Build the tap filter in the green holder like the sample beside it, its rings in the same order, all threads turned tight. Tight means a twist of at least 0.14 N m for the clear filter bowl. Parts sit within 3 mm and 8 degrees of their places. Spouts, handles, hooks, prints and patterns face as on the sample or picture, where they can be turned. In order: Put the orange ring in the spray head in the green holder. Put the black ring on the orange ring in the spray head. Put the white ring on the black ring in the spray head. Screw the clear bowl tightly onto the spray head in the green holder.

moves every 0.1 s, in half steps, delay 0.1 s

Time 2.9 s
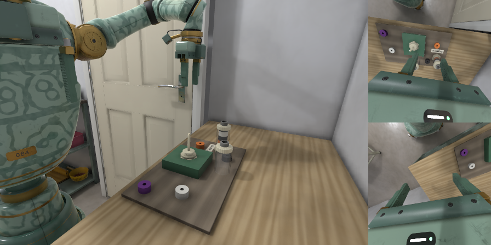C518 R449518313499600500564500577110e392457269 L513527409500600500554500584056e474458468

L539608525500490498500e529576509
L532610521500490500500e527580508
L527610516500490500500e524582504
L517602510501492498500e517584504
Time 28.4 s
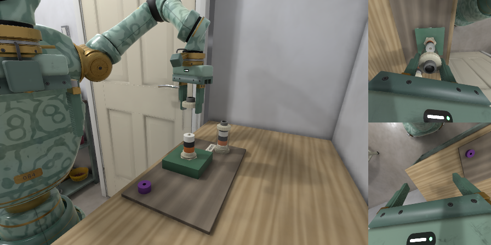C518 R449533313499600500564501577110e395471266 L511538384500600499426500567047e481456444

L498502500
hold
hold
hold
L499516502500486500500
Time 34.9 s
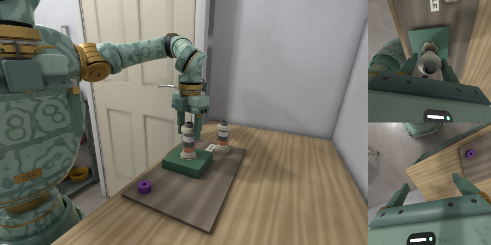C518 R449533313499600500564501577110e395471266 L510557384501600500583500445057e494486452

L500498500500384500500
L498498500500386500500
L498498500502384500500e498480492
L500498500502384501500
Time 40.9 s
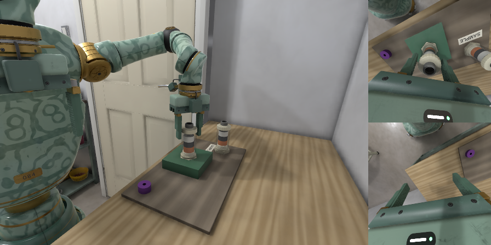C518 R449533313499600500564501577110e395471266 L510558384500600500579500562057e493480450

L500500500500392500481
L498498500500432500500
L498498500500482500500
L498498500500542500500
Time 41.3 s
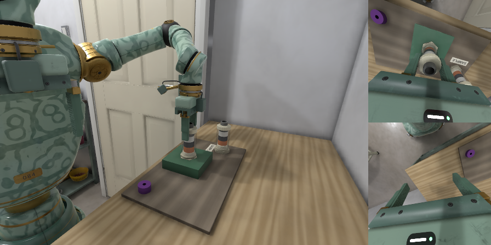C518 R449533313499600500564501577110e395471266 L510558384500600500539500592047e492477449

L498498500500588500500e505528511
L498500500500612500500
L498500500499616502500
L498500500499616502500
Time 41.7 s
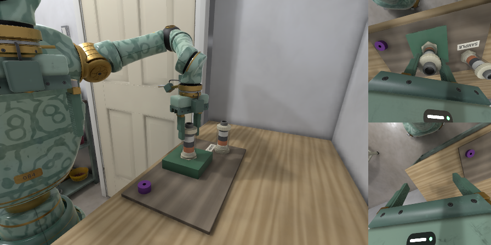C518 R449533313499600500564501577110e395471266 L510558384500600500590500543047e493482451

L498500499498616500500
L498500499498616500500e503522505
L498500499499616502500
L498500500500616502500
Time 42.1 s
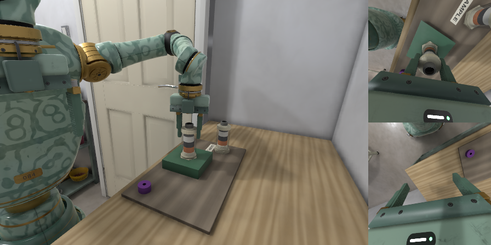C518 R449533313499600500564501577110e395471266 L511558384501600500592500462047e494486452

L496500501500616500500e503522503
L496500501498616500500
L496500501499616502500
L498500500500616502500
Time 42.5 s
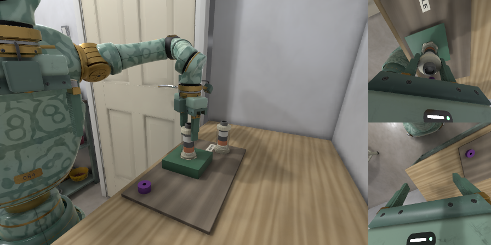C518 R449533313499600500564501577110e395471266 L510558384501600500535499406047e494489453

L498500499500618500500
L498500500500616500500
L498500500498616500500e501516504
L498500500498616500500
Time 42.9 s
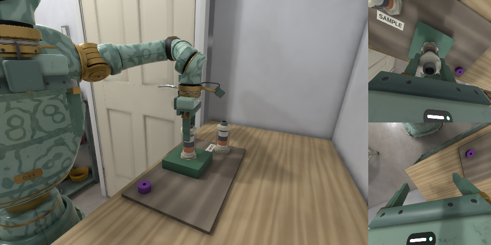C518 R449533313499600500564501577110e395471266 L510558384501600500453501412047e494491453

L498500499498616500500
L498500499498616500500
L498500499499616502500e501514504
L498502499499616502500
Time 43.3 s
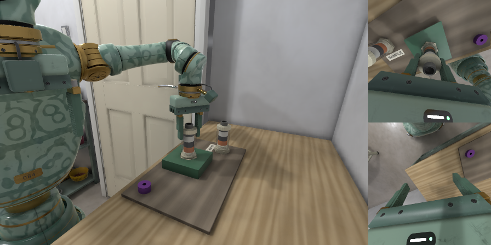C518 R449533313499600500564501577110e395471266 L511558384501600500403501476047e495493453

L496500499499608502500
L496500499498570500500
L496500499499528502500
L496500499499504502500
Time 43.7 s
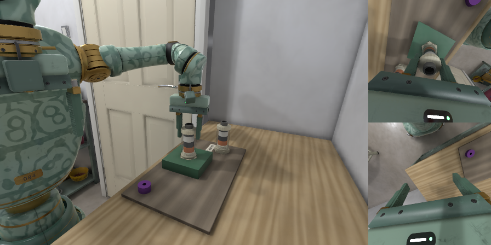C518 R449533313499600500564501577110e395471266 L511558384501600500404501527047e495494454

hold
L496500499499498502510
hold
L498500500500490502500
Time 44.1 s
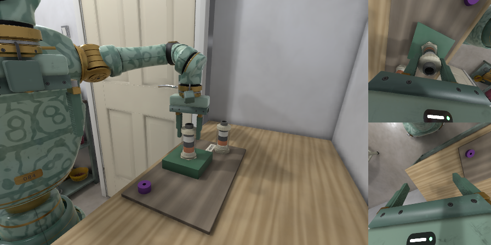C518 R449533313499600500564501577110e395471266 L510559384501600499404501527057e494494454

L500500500500452500500
L500500500500412500500
L498498500502390500500e502496500
L499498502502384501500
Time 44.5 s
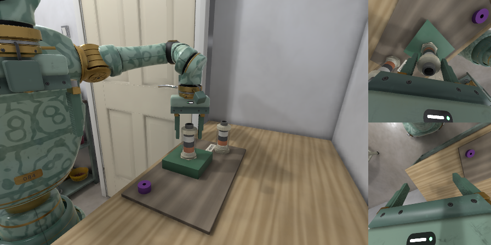C518 R449533313499600500564501577110e395471266 L510559384501600500403501475057e494493453

L500498502500382500500
L500500500500382500500
L500498500502384500500e501492496
L498498500502386500500
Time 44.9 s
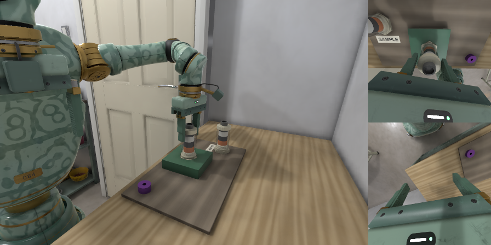C518 R449533313499600500564501577110e395471266 L510559384500600500454500411057e494491453

L498500500502384500500
L500498500500384500500
L500498502500384500500e499492496
L500498502502384500500
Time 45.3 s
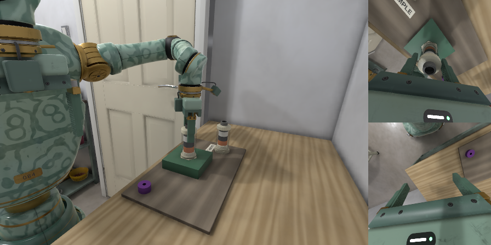C518 R449533313499600500564501577110e395471266 L510558384500600500535500406057e494489453

L499500502502384500500
L500498500500384500500e499490496
L498498500500384500500
L498500500502384500500
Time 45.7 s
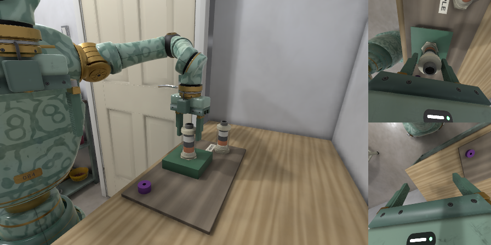C518 R449533313499600500564501577110e395471266 L510559384500600500593500463057e494486452

L500500500502384500500e499482494
L500498500500384500500
L500498500500384500500
L499498502500384500500e496478493
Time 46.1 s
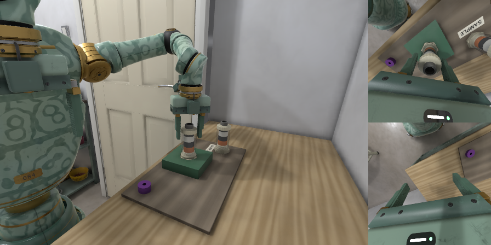C518 R449533313499600500564501577110e395471266 L510559384500600500590500544057e493482450

L498498500500384500500
L498500500500392500481e496480493
L500498500500432500500
L500498500500482500500
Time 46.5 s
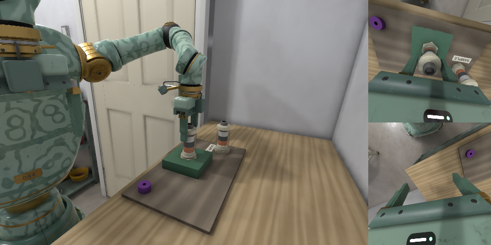C518 R449533313499600500564501577110e395471266 L510559384500600500540500592048e492478449

L500498500500542500500
L498500500500588500500
L498500500500612500500e506530509
L498500500498616500500
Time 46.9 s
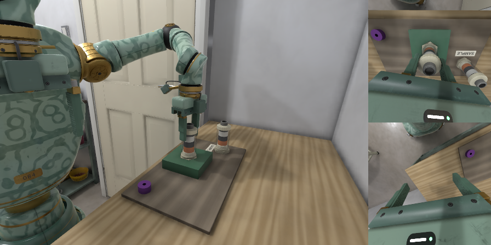C518 R449533313499600500564501577110e395471266 L510559384500600500579499561048e493481450

L498500500498616500500
R498500500 L498500499498616500500
L498500499500616502500e505522503
L498500499500616502500
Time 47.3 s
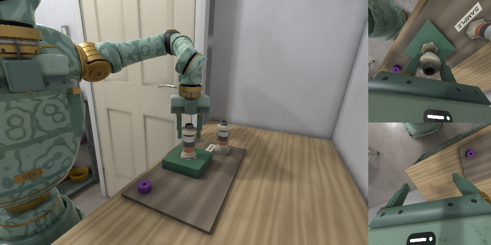C518 R449533313499600500564501577110e395471266 L511559384501600501598499482048e494486451

L496500499499616502500
L496500501498616500500
L496500501499616502500
L498500499499616502500
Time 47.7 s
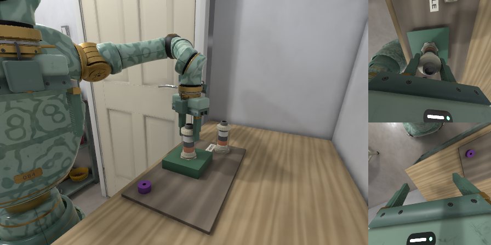C518 R449533313499600500564501577110e395471266 L511559384501600500552499415048e494488452

L498500499500614502500e503516503
L496500501498616500500
L496500501498616500500
L496500499498616500500
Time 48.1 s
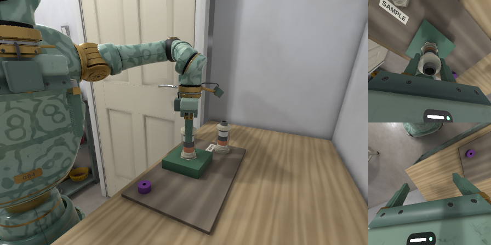C518 R449533313499600500564501577110e395471266 L511559384501600500473500404048e494491453

L498500499500616500500
L498500499499618502500
L498502499499616502500e503518503
L496502499499616502500
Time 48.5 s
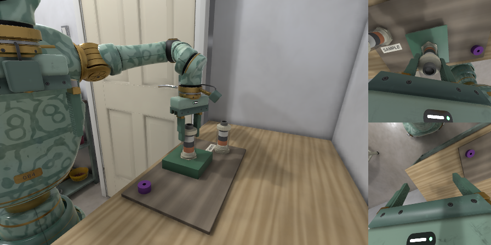C518 R449533313499600500564501577110e395471266 L511559384501600500415501447048e495492453

L496500499497616503500
L496500499497608503500
L496500499499570502500
hold
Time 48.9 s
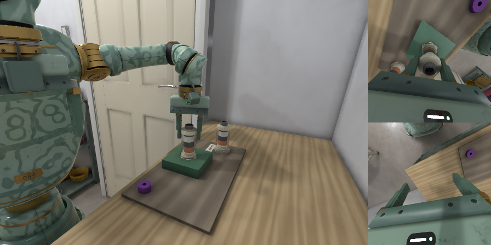C518 R449533313499600500564501577110e395471266 L510559384501600500403501523048e495494454

L498500499500508500500
hold
hold
L498500500500504500521
hold
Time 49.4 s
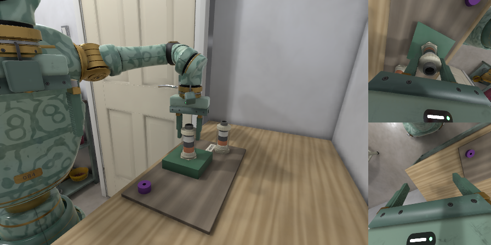C518 R449533313499600500564501577110e395471266 L510559384501600500403501526054e495494453

hold
hold
L498494500
L498474500
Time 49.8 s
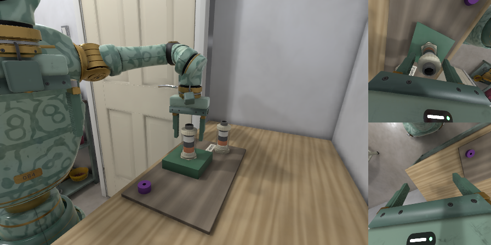C518 R449533313499600500564501577110e395471266 L510559384501600500404501527068e495494454

L500450500
L500424500
L498412500
L498418500e497478497
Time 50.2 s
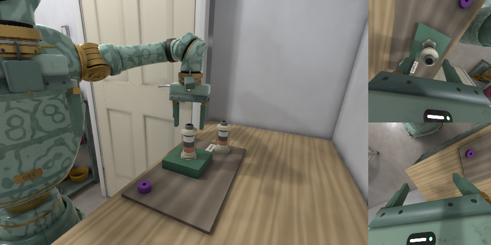C518 R449533313499600500564501577110e395471266 L510547384501600500404501527068e494492454

L498438500
L498466500
L500486500
hold
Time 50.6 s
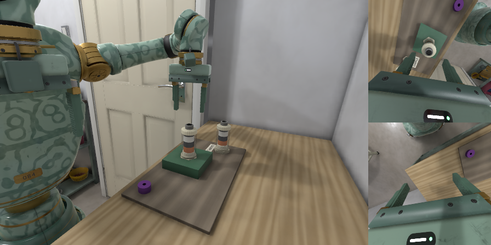C518 R449533313499600500564501577110e395471266 L510537384501600500404501527068e493488454

hold
hold
hold
hold
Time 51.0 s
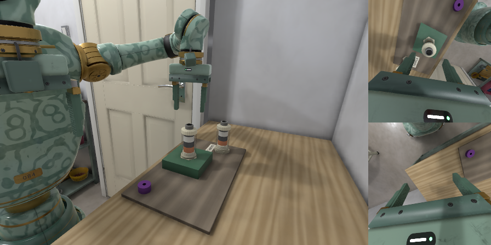C518 R449533313499600500564501577110e395471266 L510537384501600500404501527068e493488454

hold
hold
hold
hold
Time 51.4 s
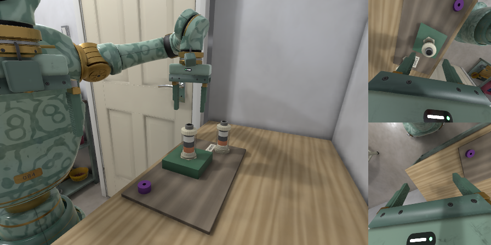C518 R449533313499600500564501577110e395471266 L510537384501600500404501527068e493488454

done
